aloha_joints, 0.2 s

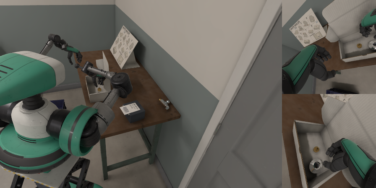R joints 106 12 -106 81 65 -72 84, 585 30 987, 0 -2 -100, 99 -14 0, 20, tips 15 29 125, 21 64 125, 4 65 125, -12 64 122, -27 67 109. L joints 72 29 -27 70 57 -90 -15, 642 232 1092, 0 0 -100, -84 55 0, 41, tips 15 -18 124, 21 -75 125, 4 -75 125, -13 -75 122, -28 -77 109. Torso joints 273. Base. Camera -353 -514 1771, 76 18 -63, 29 -95 8
[1.260, 0.513, -0.468, 1.230, 1.000, -1.566, -0.262, 0.43, 0.015, -0.018, 0.124, 0.021, -0.075, 0.125, 0.004, -0.075, 0.125, -0.013, -0.075, 0.122, -0.028, -0.077, 0.109, 1.857, 0.205, -1.846, 1.418, 1.134, -1.265, 1.471, 0.21, 0.015, 0.029, 0.125, 0.021, 0.064, 0.125, 0.004, 0.065, 0.125, -0.012, 0.064, 0.122, -0.027, 0.067, 0.109, 0.273, 0.000, 0.000, 0.000]

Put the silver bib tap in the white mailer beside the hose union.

[1.260, 0.512, -0.469, 1.228, 0.999, -1.565, -0.263, 0.43, 0.015, -0.018, 0.124, 0.021, -0.075, 0.125, 0.004, -0.075, 0.125, -0.013, -0.074, 0.121, -0.027, -0.077, 0.109, 1.866, 0.204, -1.847, 1.417, 1.148, -1.266, 1.465, 0.21, 0.015, 0.029, 0.125, 0.021, 0.064, 0.125, 0.004, 0.065, 0.125, -0.012, 0.065, 0.122, -0.027, 0.067, 0.109, 0.273, 0.000, 0.000, 0.000]
